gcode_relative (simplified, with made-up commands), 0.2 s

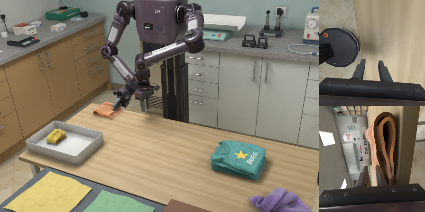R 477 -97 36, 99 4 -16, -16 -1 -99, 18. L 452 101 60, 0 0 -100, 99 -17 0, 32. Base. Camera 1883 1023 985, -76 -44 -47, -48 88 -5

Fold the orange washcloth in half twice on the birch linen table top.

T1 G91 G1 X-0.1 Y-0.8 Z-0.9 A-0.1 B-1.6 C0.0 S18.7
